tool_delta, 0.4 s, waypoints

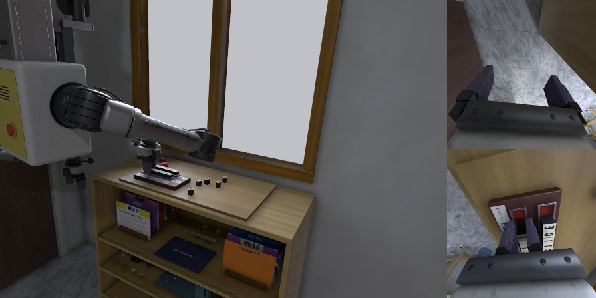R -293 469 1178, 0 100 0, 46 0 89, 19. L -693 632 1317, 0 100 0, 82 0 -58, 94. Base. Camera 1326, 2 29 96, 100 -6 0

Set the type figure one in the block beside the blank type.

R500500500500500500515 L500500500 B500500500
